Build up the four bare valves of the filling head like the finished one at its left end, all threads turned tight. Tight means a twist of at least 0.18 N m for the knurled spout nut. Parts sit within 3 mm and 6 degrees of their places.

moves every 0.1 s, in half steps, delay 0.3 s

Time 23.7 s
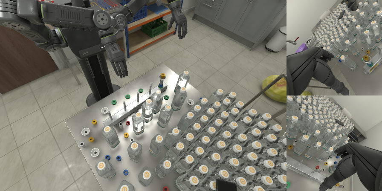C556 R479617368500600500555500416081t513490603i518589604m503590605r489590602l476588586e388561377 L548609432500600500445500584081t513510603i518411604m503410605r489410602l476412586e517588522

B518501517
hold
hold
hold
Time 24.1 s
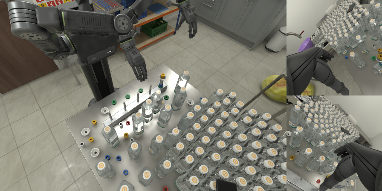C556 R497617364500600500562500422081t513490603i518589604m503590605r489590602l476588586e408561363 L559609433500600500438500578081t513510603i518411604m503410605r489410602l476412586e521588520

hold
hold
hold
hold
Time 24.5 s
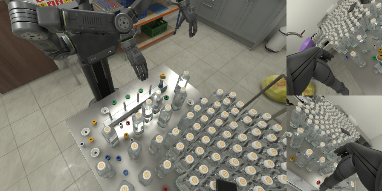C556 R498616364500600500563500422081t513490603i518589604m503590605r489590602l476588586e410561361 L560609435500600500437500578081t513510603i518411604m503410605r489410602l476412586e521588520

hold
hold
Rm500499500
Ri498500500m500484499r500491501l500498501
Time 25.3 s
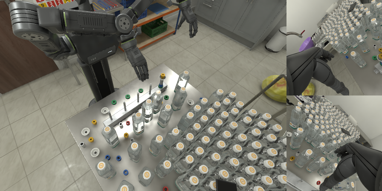C556 R498617364500600500563500422081t513490603i517589604m503580605r489584603l476586587e410561361 L560609434500600500437500578081t513510603i518411604m503410605r489410602l476412586e521588520

Rm501496488l502489468
Rm500499494l500500488
Rm500500496r500500498l501500498
R498500502502500500500r500500498l500500498
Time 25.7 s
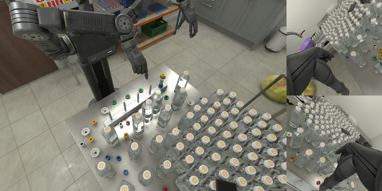C556 R498617364500600500563500422061t513490603i513589604m505537568r491533561l482532558e410561361 L560609434500600500437500578081t513510603i518411604m503410605r489410602l476412586e521588520

R499504512508502497500l500500498
R504510528521508492500r500500498e504504498
R510516549537514485500l500500499e504504496
R514520575554522479500e505506494
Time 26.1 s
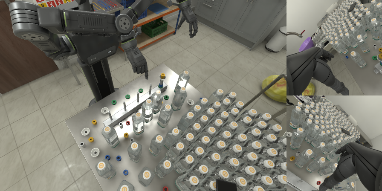C556 R498617364500600501563500422061t513489603i513589604m505537563r491533558l482532551e410561361 L560609434500600500437500578081t513510603i518411604m503410605r489410602l476412586e521588520

R518518599574532476500r500501499e505508492
R522514619592542474500e507512487
R523502635612556477500e507514485
R524486643629568483500e507516483
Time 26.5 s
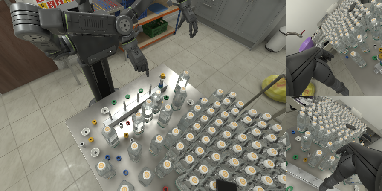C556 R501619373509597521557512419061t513489603i513589604m505537563r491533557l482532550e411562360 L560609434500600500437500578081t513510603i518411604m503410605r489410602l476412586e521588520

R524468644646582494500e508518481
R525450636661592507500e508522479
R524436620674602522500
R526428594684610539500
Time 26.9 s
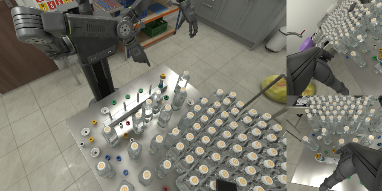C556 R506619396534566567536556426061t513489603i513589604m505537563r491534556l482532550e412563359 L560609434500600500437500578081t513510603i518411604m503410605r489410602l476412586e521588520

R526428566693614556500
R525436536698614570500
R523452510703614581500
R519474488706612591500
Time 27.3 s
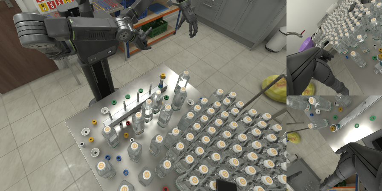C556 R512607415574502568500600498061t513489603i513589604m505537563r491534556l482532550e413566356 L560609434500600500437500578081t513510603i518411604m503410605r489410602l476412586e521588520

R512500473705608595500e512532475
R501524462703606595500e510532475
R489544459694606592500e508530479
R477560460684606587500e508528481
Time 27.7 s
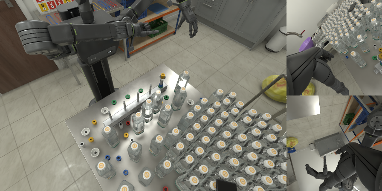C556 R517599416599496510493552585061t513489603i513589604m505537563r491534556l482532550e414570353 L560609434500600500437500578081t513510603i518411604m503410605r489410602l476412586e521588520

R465572463667606582500e509526483
R455578466651604576500e509522485
R447578468632602569500e507520487
R442576473614598563500e505518490
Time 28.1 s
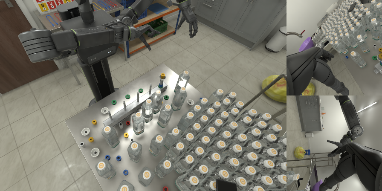C556 R516609408575564483556452568061t513489603i513589604m505537563r491534556l482532550e416575350 L560609434500600500437500578081t513510603i518411604m503410605r489410602l476412586e521588520

R438570477595592554500e505516492
R438562481576584548500
R443552485558572541500
R451540488543560533500
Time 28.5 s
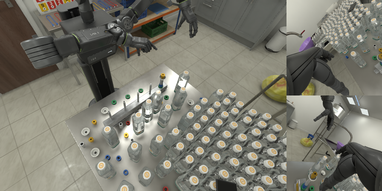C556 R507622404541590511591460486061t513489603i513589604m505537563r491534556l482532550e417578347 L560609434500600500437500578081t513510603i518411604m503410605r489410602l476412586e521588520

R461530491528544526500
R474518496517528517500
R484508499
hold
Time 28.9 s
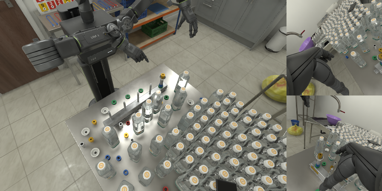C556 R498631401529591528581492442061t513489603i513589604m505537563r491534556l482532550e417581345 L560609434500600500437500578081t513510603i518411604m503410605r489410602l476412586e521588520

R496500500500502500500
hold
hold
hold
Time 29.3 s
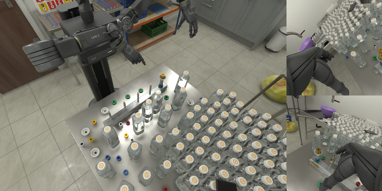C556 R495633401526591531576500435061t513489603i513589604m505537563r491534556l482532550e417581346 L560609434500600500437500578081t513510603i518411604m503410605r489410602l476412586e521588520

R498526498t500505501i500496501
R500556498t500510501i500490501
R502594496t500512501i500488501
R501618494t500513500i500487500
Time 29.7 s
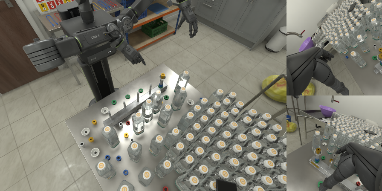C556 R495633401527591531576500435061t513490603i513589604m505537563r491534556l482532550e417581346 L560609434500600500437500578081t513510603i518411604m503410605r489410602l476412586e521587520

R501634494t500512500i500489500e545578486
R501638494t500506500i500493500r500500499e545586488
R504640496t501519498i501481498m500500498r500500498l500501498e546592492
R504640496t500502500i500497500m500499500r500500499l500501500e539598491
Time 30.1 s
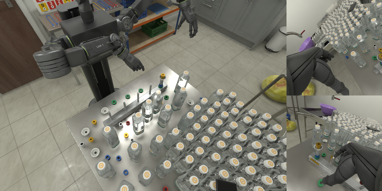C556 R496645400527591531576500435042t513502605i513576605m505537563r491534556l482532550e422587344 L560609434500600500437500578081t513510603i518411604m503410605r489410602l476412586e521587520

R503638494t501515498i501487498m500499498r500500499l501500499e536600497
R501630494t499494501i499508501m500500501r500500501l501500501
R502610496e514600495
R500588498l500500501e501596494 Le502500498
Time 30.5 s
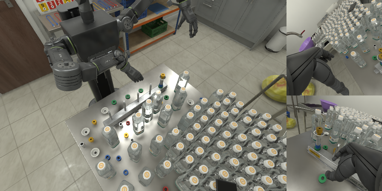C556 R497668399527591531576500435019t513517604i514560605m505537562r491534555l482533549e429602342 L560609434500600500437500578081t513510603i518411604m503410605r489410602l476412586e521588520

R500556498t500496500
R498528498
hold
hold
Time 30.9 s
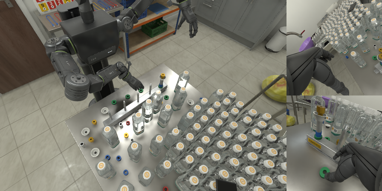C556 R498689399526591531576500435028t512512605i513568606m505537562r492534555l482533550e432618341 L560609434500600500437500578081t513510603i518411604m503410605r489410602l476412586e521588520

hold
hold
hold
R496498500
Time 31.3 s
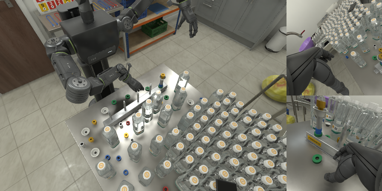C556 R498691398527591531576500435029t513511605i513568606m505537563r492534555l482533550e432623341 L560609434500600500437500578081t513510603i518411604m503410605r489410602l476412586e521588520

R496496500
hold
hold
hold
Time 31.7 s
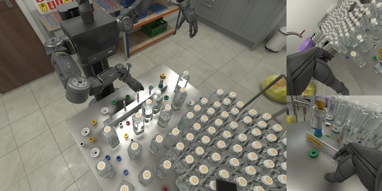C556 R498691398527591531576500435029t513511605i513568606m505537563r492534555l482533550e432623341 L560609434500600500437500578081t513510603i518411604m503410605r489410602l476412586e521588520

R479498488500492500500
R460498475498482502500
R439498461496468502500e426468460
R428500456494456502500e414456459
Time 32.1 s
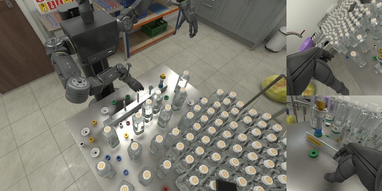C556 R498691398527591531576500435029t513511605i513568606m505537563r492534555l482533550e432623341 L560609434500600500437500578081t513510603i518411604m503410605r489410602l476412586e521588520

R426498452494450502500
R428498454494450504500
R434498457494458504500
R441498465496468504500
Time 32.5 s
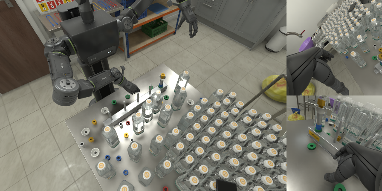C556 R489691392520592533586499449029t513511605i513568606m505537563r492534556l482533550e422619336 L560609434500600500437500578081t513510603i518411604m503410605r489410602l476412586e521588520

R460498477498480502500
hold
R490500497
R496500500
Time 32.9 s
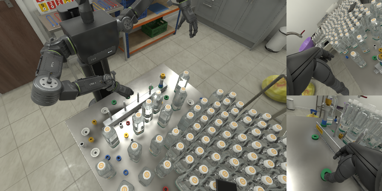C556 R478691386510594533595500470029t513511605i513568606m505537563r492534556l482533550e408611331 L560609434500600500437500578081t513510603i518411604m503410605r489410602l476412586e521588520

hold
hold
R498518504
R500536506498500500500e516530499
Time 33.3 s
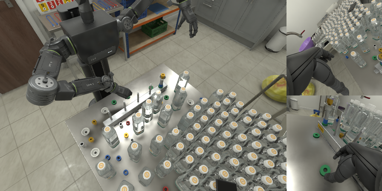C556 R476691385509594534596500473029t513511605i513568606m505537563r492534556l482533550e405610331 L560609434500600500437500578081t513510603i518411604m503410605r489410602l476412586e521588520

R501548510e520546500
R503548510e516546499
R501542508e512544501
R500532506t500504500i500497500e508536501
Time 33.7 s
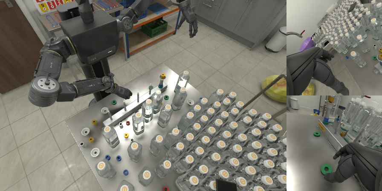C556 R477694385509594533596500473029t513511605i513568606m505537563r492534556l482533550e406612331 L560609434500600500437500578081t513510603i518411604m503410605r489410602l476412586e521588520

R498522504t500506500i500495500e506522500
Ri500495500e504512502
Rt500505500i500494500
R498502500t500504500i500494500
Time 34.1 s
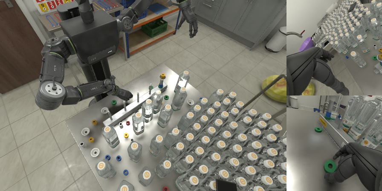C556 R477701387509594533596501473027t513512605i513567606m505537563r492534556l482533550e408619331 L560609434500600500437500578081t513510603i518411604m503410605r489410602l476412586e521588520

Rt500504500i500494500
Rt500501500i500498500
Rt500507498i500493498m500500499r500500499l500500499
Rt501513497i502488497m500500497r500500497l500500498
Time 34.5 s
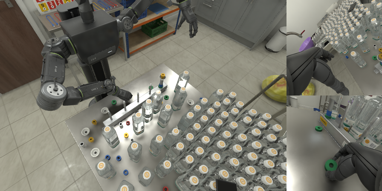C556 R477702387509594533596500473019t513517605i513561606m505537562r492534556l482533550e409621331 L560609434500600500437500578081t513510603i518411604m503410605r489410602l476412586e521588520

Rt501516496i502485496l501500498
R498494500m500500497l501500498
R498472500500504498500i501485496m500500497r500500498l501501498
R498444498500510498500r500500498e494458500
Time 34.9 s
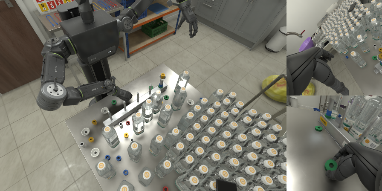C556 R477702387509594533596500473017t513519604i513559605m505537561r492534554l482533549e409621331 L560609434500600500437500578081t513510603i518411604m503410605r489410602l476412586e521588520

R497414488500522500500m500500497r500500498l500500498e484434499
R494396474500534500500e474420502
R493390458500544500500m500500498r500500498l500500498e464416505
R494394448500550500500m500500498r500500498e462418507
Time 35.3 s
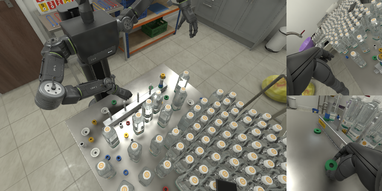C556 R477697387511594532595500470017t513519604i512559605m505537557r492534551l482534546e408619331 L560609434500600500437500578081t513510603i518411604m503410605r489410602l476412586e521588520

R493400438500552500500e457424510
R494406430500554500500e455430512
R494410422500552500500m500501498r500501499l500501499e451436514
R493414416500550500500e449442516
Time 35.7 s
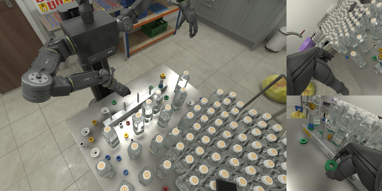C556 R477682381517594530587500451017t513519604i512559605m505537555r492534550l482534545e403605331 L560609434500600500437500578081t513510603i518411604m503410605r489410602l476412586e521588520

R495416410500544500500
R495426410500538500500
R494460426r500501499l500501499
R496496446
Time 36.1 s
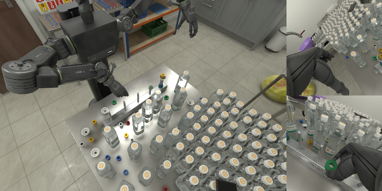C556 R477665367525594523567500426017t513519604i512559605m505538553r492534548l482534544e395595333 L560609434500600500437500578081t513510603i518411604m503410605r489410602l476412586e522588520

R495514468498504500500
hold
R498506496
hold
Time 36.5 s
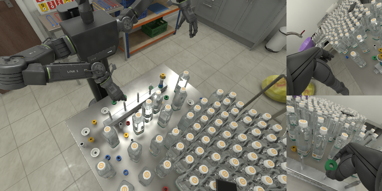C556 R476659355528594520557500418017t513519604i512559605m505538552r492535547l482535543e387591334 L560609434500600500437500578081t513510603i518411604m503410605r489410602l476412586e522588520

hold
hold
R498498500
R498500500t500515496i503484496r499501499
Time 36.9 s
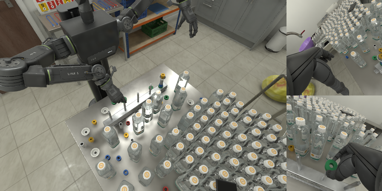C556 R476661354528594519556500417017t513519604i512559605m505538552r492535547l482535543e387592334 L560609434500600500437500578081t513510603i518411604m503410605r489410602l476412586e521588520

R498506500
R498516498
R498526498
R498532498e511516493
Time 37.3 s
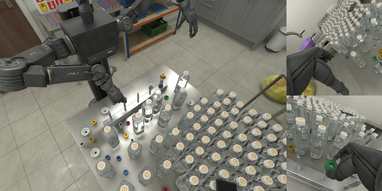C556 R476661354528594519556500417017t512519604i513559605m505538552r491536547l482536543e387592334 L560609434500600500437500578081t513510603i518411604m503410605r489410602l476412586e521588520

R498536500e513518493
R496540500e513520493
R496552502
R496562500
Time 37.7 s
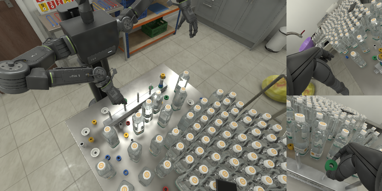C556 R476665354528594519557500418017t512519604i513559605m505538552r491536547l481536543e388594333 L560609434500600500437500578081t513510603i518411604m503410605r489410602l476412586e521588520

R498570500
R498574500
R498574500
R496572500e509570489
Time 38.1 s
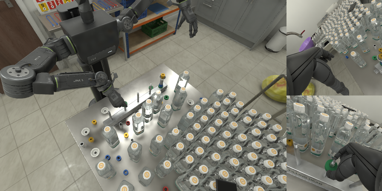C556 R476674354528594519557500418017t512519604i513559605m505538552r491536547l481536543e391599331 L560609434500600500437500578081t513510603i518411604m503410605r489410602l476412586e522588520

R496558500t502516497i501485496
R496540500
R498520500
hold
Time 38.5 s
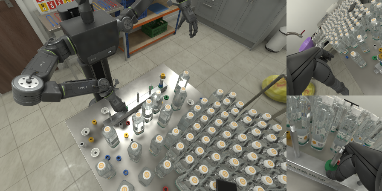C556 R476686354528594519557500418017t512519604i513559605m505538552r491536547l481536543e394609329 L560609434500600500437500578081t513510603i518411604m503410605r489410602l476412586e521588520

hold
hold
R498500500t501508498i502493498
R498502500t500499500i500499500
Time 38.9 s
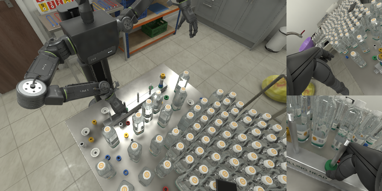C556 R476689354528594519556500417017t512519605i512559605m505538552r491536547l481536543e394614329 L560609434500600500437500578081t513510603i518411604m503410605r489410602l476412586e521588520

Ri500501500
R496496500t500499500i500501500
R490470495502496500500t500498500i500502500
R479440490502490498500t500497500i500503500
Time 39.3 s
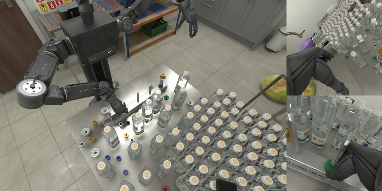C556 R476690354528594519556500417019t513517605i512560605m505538552r491536547l481536543e394614329 L560609434500600500437500578081t513510603i518411604m503410605r489410602l476412586e521588520

R468408483504478498500t500494500i500506500m500499504r500499503l500499503e406454508
R457392486508464495500t500498500i500502500m500498506e383450518
R446394499510452495500t500497500i500504500m500499507r500498506l500499503e368462525
R439410519511444493500m500500505r500499503l501498504e370488529
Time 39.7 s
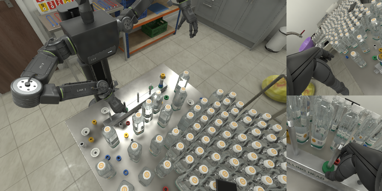C556 R475684353528594520559500419023t513515605i512563605m505538552r491536547l481536543e391612329 L560609434500600500437500578081t513510603i518411604m503410605r489410602l476412586e521588520

R438452547511440491500m500500504e394516527
R441494567511438491500r500500502l500500502e417538519
R448536577511438491500m500500502l500500501e449544510
R454564576511440493500l500500502e472550502
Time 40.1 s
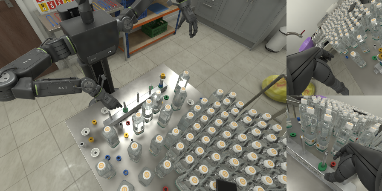C556 R466668353523592532578502437028t512511605i512567605m505536560r491534552l482533547e371605332 L560609434500600500437500578081t513510603i518411604m503410605r489410602l476412586e522588520

R463588565511442493500r500500502l501500501e500554496
R472602550510448495500l501500501e515564491
R483602532508460495500
R489590517506474498500
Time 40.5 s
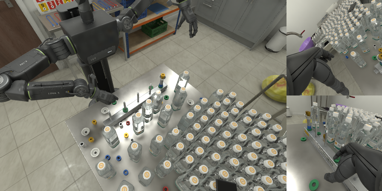C556 R458674365514589543594501467028t513511605i512567605m505536562r491534554l482533549e360612335 L560609434500600500437500578081t513510603i518411604m503410605r489410602l476412586e522588520

R495560506502486498500
hold
R498510502
hold
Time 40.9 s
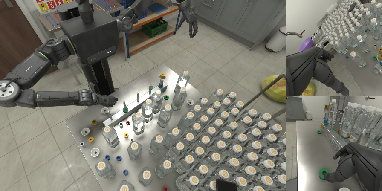C556 R455689371506587550599500488028t513511605i512567605m505536562r491534555l482533550e363621333 L560609434500600500437500578081t513510603i518411604m503410605r489410602l476412586e522588520

hold
hold
hold
R499516508500498500500
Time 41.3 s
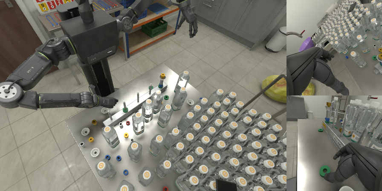C556 R455692371505587550599500490028t513511605i512567605m505536562r491534555l482533550e364622332 L560609434500600500437500578081t513510603i518411604m503410605r489410602l476412586e522588520

R499534514
R498546518
R498548518
R497540516
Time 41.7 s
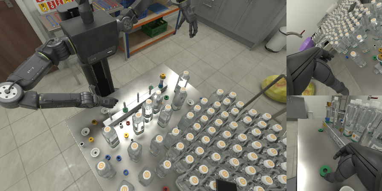C556 R455693371505587550600500490028t513511605i512567605m505536562r491534555l482533550e365623332 L560609434500600500437500578081t513510603i518411604m503410605r489410602l476412586e522588520

R499532512t500503500i500497500
R499520508t500505500i500495500
Rt500505500
R498504504t500505500i500495500
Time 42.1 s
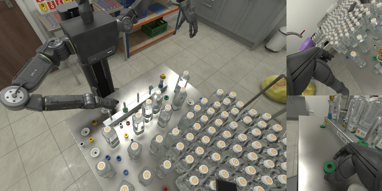C556 R455700374505587550600500491028t513511605i512567605m505536562r491534555l482533550e367627332 L560609434500600500437500578081t513510603i518411604m503410605r489410602l476412586e521588520

R498502502t500505500i500495500
Ri500495500
Rt499505500i500495500
Rt499503499i500497499
